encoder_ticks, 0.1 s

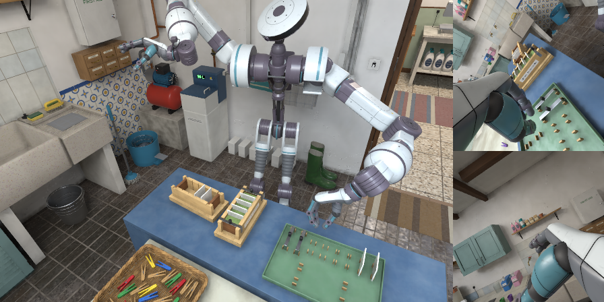R joints 24 137 -3 137 -130 107 -1, 473 -581 668, 68 -67 -29, -55 -73 39, 119, tips 21 -14 152, 30 130 154, 6 130 155. L joints 68 55 -50 90 103 -70 -87, 731 297 163, 36 -9 -93, 21 98 -1, 9, tips 21 -43 153, 30 -72 155, 6 -73 155. Torso joints 528. Base. Camera 1494 212 1024, -76 -28 -58, -31 95 -5
2324,3611,2008,3608,563,3269,2039,119,21,-14,152,30,130,154,6,130,155,2820,2675,1476,3067,3222,1254,1053,9,21,-43,153,30,-72,155,6,-73,155,528,0,0,2048

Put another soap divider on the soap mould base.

2325,3611,2009,3608,564,3270,2039,119,21,-14,152,30,130,154,6,130,155,2826,2690,1486,3007,3245,1226,994,9,21,-44,153,30,-72,155,6,-72,155,528,0,0,2048
